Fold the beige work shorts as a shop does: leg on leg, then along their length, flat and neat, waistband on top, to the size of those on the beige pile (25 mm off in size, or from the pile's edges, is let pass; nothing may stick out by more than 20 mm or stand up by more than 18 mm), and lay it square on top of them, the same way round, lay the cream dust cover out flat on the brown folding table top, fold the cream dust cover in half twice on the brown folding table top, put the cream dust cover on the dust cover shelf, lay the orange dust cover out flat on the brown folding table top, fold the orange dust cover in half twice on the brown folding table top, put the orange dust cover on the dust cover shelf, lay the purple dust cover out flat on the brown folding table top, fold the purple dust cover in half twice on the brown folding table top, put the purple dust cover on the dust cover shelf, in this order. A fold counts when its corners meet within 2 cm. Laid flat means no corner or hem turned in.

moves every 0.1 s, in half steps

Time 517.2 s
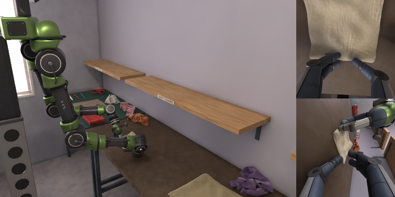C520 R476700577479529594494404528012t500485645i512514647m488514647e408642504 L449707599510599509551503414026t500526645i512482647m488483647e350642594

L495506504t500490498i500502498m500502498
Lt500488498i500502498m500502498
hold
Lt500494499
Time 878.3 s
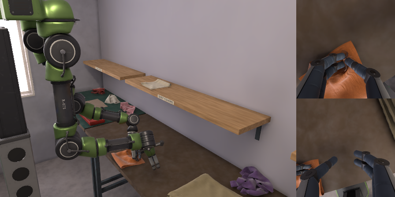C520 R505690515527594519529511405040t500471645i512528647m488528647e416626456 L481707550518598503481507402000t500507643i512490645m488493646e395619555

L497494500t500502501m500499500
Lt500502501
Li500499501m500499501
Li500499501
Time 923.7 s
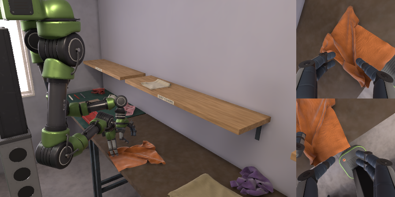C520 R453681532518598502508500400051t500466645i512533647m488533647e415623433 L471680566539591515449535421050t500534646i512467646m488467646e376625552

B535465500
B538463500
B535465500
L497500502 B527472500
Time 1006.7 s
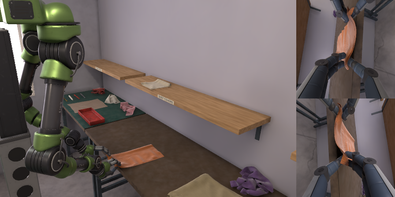C520 R453704530552529580526405517000t500494646i512506647m488505648e409621421 L435703555594529515474595483000t500508647i512493648m488492647e319620553

R475470476497500507500 L471468477496500505500
R470468472496500508500 L467466472495500506500
R470468472496500508500 L466466470493500507500
R470468472494500509500 L466466470494500509500
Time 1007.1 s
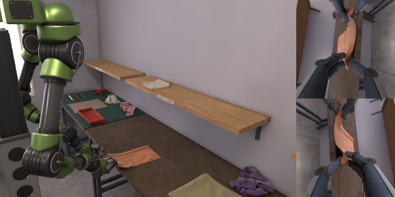C520 R448699525550533580530407520000t500494646i512506647m488505648e410618415 L430698551593533515470593480000t500508647i512493648m488492647e314617560

R472472471494500509500 L467468472496500508500
R472476476496500508500 L468474473496500508500
R474482474495500506500 L472480476495500506500
R475484479495500506500 L474484477495500506500
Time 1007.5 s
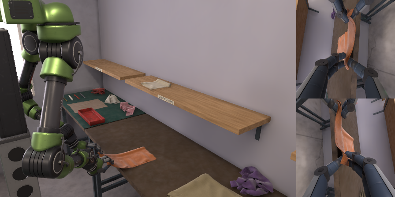C520 R444695521549538579534409522000t500494646i512506647m488505648e414614409 L425695546592538514466591478000t500508647i512493648m488493647e311614569

R476486478495500506500 L474486477495500506500
R476486478497500507500 L474486477495500506500
R476488478497500507500 L474486477495500506500
R476486478497500507500 L475484479496500505500
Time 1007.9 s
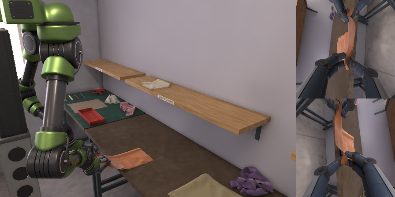C520 R440693518548541578538411524000t500494646i512506647m488505648e419612404 L421692543590541513463589475000t500508647i512493648m488493647e313612578

R480488482496500505500 L477488482497500507500
R486492488
hold
hold
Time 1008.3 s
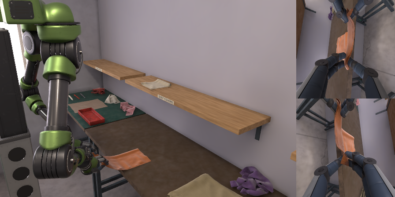C520 R438692516547543577539412525000t500494646i512506647m488505648e424610403 L419691541589543512461588474000t500508647i512493648m488493647e315611584

R499500498
hold
hold
hold
R510486503493500510500 L510484507494500509500
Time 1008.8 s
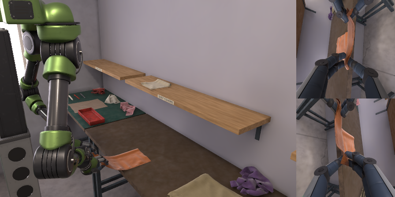C520 R438692516547543577539412526000t500494646i512506647m488505648e424610402 L419691541589544512460588474000t500508647i512493648m488493647e315611584

R517470510487500519500 L521466512489500518500
R526454518481500528500 L531448519483498527500
R529446523479500532500 L538440522476500532500
R537442527477498536500 L546440523473500534500
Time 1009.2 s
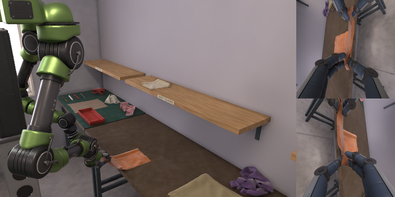C520 R442686518540557571552421534000t500494646i512506647m488505648e405611406 L423685544581557509448579466000t500508647i512493648m488493647e307612566

R546444529478498538500 L553442526473502534500
R552450531478498538500 L560444531475502533500
R555456534479498535500 L560448535477502534500
R559462537479500532500 L561456540479502532500
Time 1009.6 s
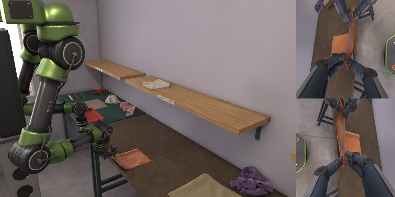C520 R449679523527572564565438543000t500495646i512506647m488505648e395618423 L432677548570572500435563457000t500506646i512493648m488493647e317619547

R560466538481500528500 L561462543480502530500
R560470538485500523500 L562470544485500523500
R560476538489500515500 L562476544
R560484538493500510500 L561484543494500509500
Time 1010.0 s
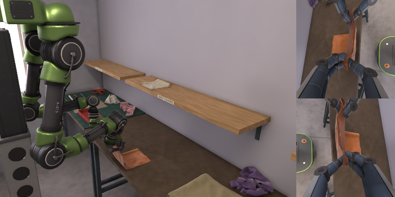C520 R458675529517579558572449547000t500495646i512506647m488505648e403625439 L441672555561579493428551453000t500506646i512493648m488493647e335626545

R560492538495500506500 L561492543496500508500
R560500538 L561498543
R558504539 L562504541
R557510538498500501500 L561512540500500503500
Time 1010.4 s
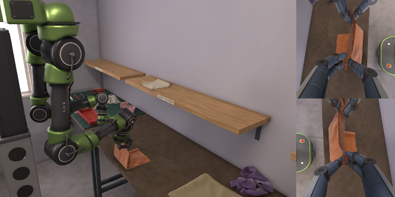C520 R468675535516581557573452548000t500495646i512506647m488505648e411628449 L451672561559581492427548452000t500506646i512494648m488493647e348628547

R553514536497500502500 L559516537500500503500
R540514525 L542514527
L523508515
hold
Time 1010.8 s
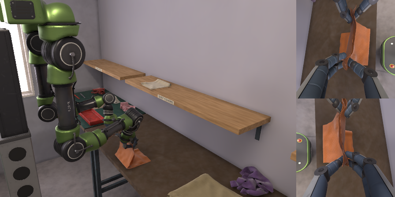C520 R474677539514582556574453549000t500495646i512506647m488505648e417629456 L458674566558581491426547452000t500506646i512494648m488493647e357629550

hold
hold
hold
L500498500
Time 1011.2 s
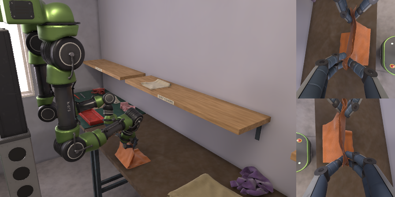C520 R474677539515582556574453549000t500495646i512506647m488505648e417629456 L458674566558581491426547452000t500506646i512494648m488493647e358629550

hold
hold
R497498500
hold
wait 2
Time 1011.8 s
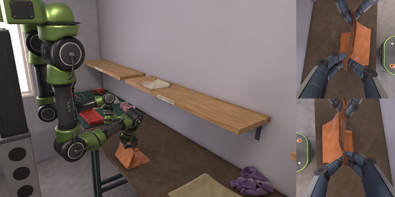C520 R474677539515582556574453549000t500495646i512506647m488505648e417629456 L458674566558581492426547452000t500506646i512494648m488493647e358629550

R516510508498500504500 L519512509498500504500
R534522520496500508500 L538526519495500506500
R548532529494500512500 L553538528493500510500
R552540531491500514500 L555544534491500514500
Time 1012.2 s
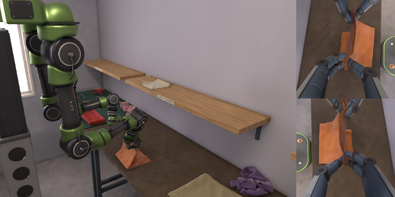C520 R479681542511583554576457550000t500495646i512506647m488505648e422629460 L463678569555583489425543451000t500506646i512494648m488493647e364629553

R550546531489500518500 L553550536487500519500
R546550529486500522500 L548554532485500523500
R539554526483500525500 L543558528483498525500
R534558523482500526500 L538560525484498526500
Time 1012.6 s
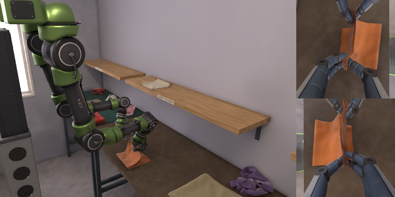C520 R486689547501588548580471553000t500495646i512506647m488505648e434627471 L471688574544588482420530447000t500506646i512494648m488493647e379627559

R527560517482500526500 L532562521484500526500
R522558514483500525500 L526560518484500526500
R514548509485500521500 L517550513486500522500
R508534504489500515500 L509538509490500517500
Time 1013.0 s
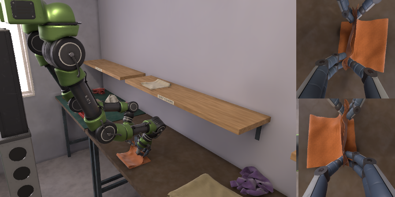C520 R490698549489591540583486555000t500495646i512506647m488505648e446623481 L475697576532591475417514446000t500506646i512494648m488493647e394621566

R504524502492500513500 L502530503492500513500
R501520502493502510500 L501526502493500510500
R501520502493502510500 L501524502493500510500
R501518502493500510500 L502522503493500510500
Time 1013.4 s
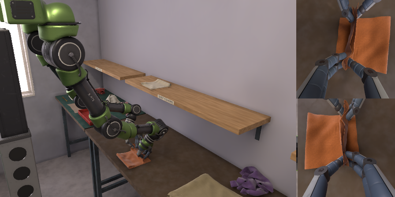C520 R490702549484592536584493554000t500495646i512506647m488505648e451620485 L476702577527592471417507445000t500506646i512494648m488493647e401617569

R503512500t500525485 L501516502
hold
R499502498498500501500
hold
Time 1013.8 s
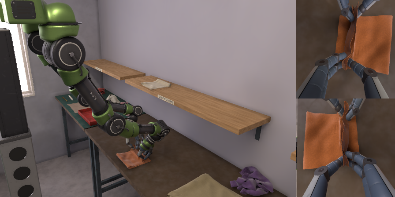C520 R490703549481592535584497555000t500495646i512506647m488505648e454618488 L476703577524592469416504445000t500506646i512494648m488493647e405615572

hold
hold
hold
hold
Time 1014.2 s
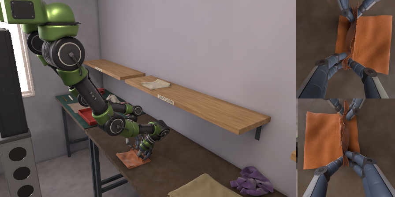C520 R490703549481592534584497555000t500495646i512506647m488505648e455618488 L476703577524592469416504445000t500506646i512494648m488493647e405615572

L497498500
hold
hold
hold
L497498500
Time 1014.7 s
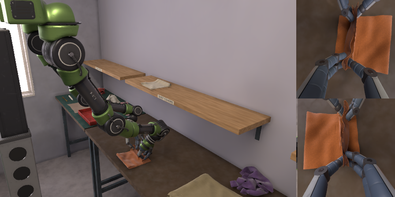C520 R490703549481592534584497555000t500495646i512506647m488505648e455618488 L476703577524592469416504445000t500506646i512494648m488493647e405615571

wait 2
R504498502502500499500m500479489 L502498503503500498500t500475485m500520490
R510498507504500495500t500515491i500489494m500488493 L509498506504500495500t500484491i500513493m500512494
R514498509504500492500t500497497i500503498m500504498 L513498508505500494500t500502497i500497497m500497498
R517500510506500491500t500486499i500513499m500512499 L514498509506500491500t500515499i500487499m500487499
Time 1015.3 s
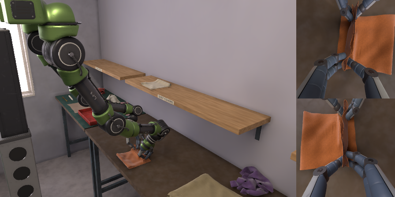C520 R492703550483592536584494555000t500494644i512508646m488507646e455617488 L477703578526592471417506445000t500507644i512492646m488491646e405615571

R517498510506500491500t500482500i500515500m500516499 L516496508506500491500t500517500i500485500m500486500
R518496511506500491500m500514500 L516496508506500491500t500515501i500487501m500488501
R514496509506500491500t500493501i500506501m500507500 L513494508506500491500t500506500i500494500m500495500
R513494508506500491500i500501500 L510494507506500491500t500501500i500499500
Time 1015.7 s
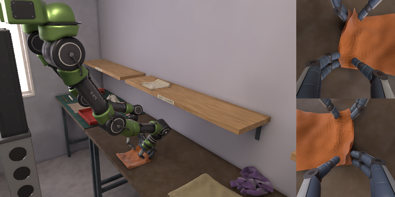C520 R495703552488591539583488554027t500477645i512521647m488521646e455617488 L480703579531591474417512446027t500523645i512479647m488479646e405615571

R510494507506500491500 L509492506504500492500
R509492506t500501500 L507492507504500492500
R509492506505500494500 L506492505505500494500
R510492507505500494500 L506492505505500494500
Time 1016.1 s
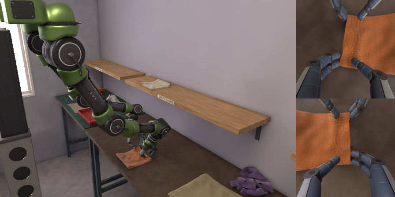C520 R497702553491591541582484554027t500478645i512521646m488521646e454618488 L482702581534591476418517446026t500522645i512479647m488479646e404616571

R511488509506500491500 L509486506506500491500
R514482509507500490500 L512480506507500490500
R514476509507500490500 L513476508507500490500
R514472509507500490500 L510472507507500490500
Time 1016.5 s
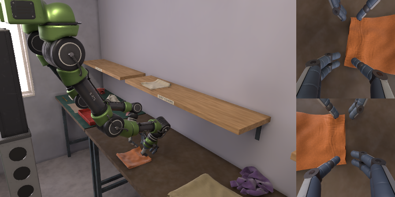C520 R500700555496590544581478553026t500478645i512521646m488521646e453619487 L484699582539590479418523447026t500522645i512479647m488479646e401617570

R507458507506500488500 L505460504506500488500
R500444503508500487500 L500444500508500487500
R493430497509500486500 L494430495508500487500
R490428493508500487500 L490428493508500487500
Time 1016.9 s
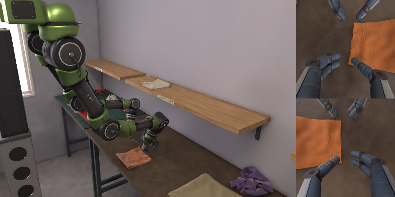C520 R500691556502588548580470552026t500478645i512521646m488521646e449621483 L484691582545588483420530448026t500522645i512479647m488479646e396620567

R491444494507500490500 L490444493506500491500
hold
R496486498
hold
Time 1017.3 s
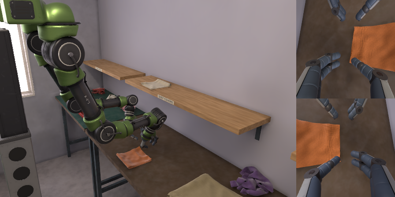C520 R499686555505587550579466552026t500478645i512521646m488521646e445623480 L483685582547587485421534448026t500522645i512479647m488479646e392622565

hold
hold
hold
hold
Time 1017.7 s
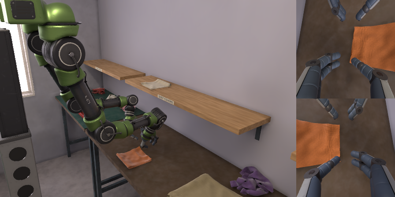C520 R499686555505587550579466552026t500478645i512521646m488521646e445623480 L484685582547587485421534448026t500522645i512479647m488479646e392622565

hold
hold
hold
R470502482504500495500t500491500i500509500m500509500 L472502481505500494500t500509500i500491500m500491500
R440504465508500487500t500483500i500517500m500517500 L445506461509500486500t500517500i500482500m500482500
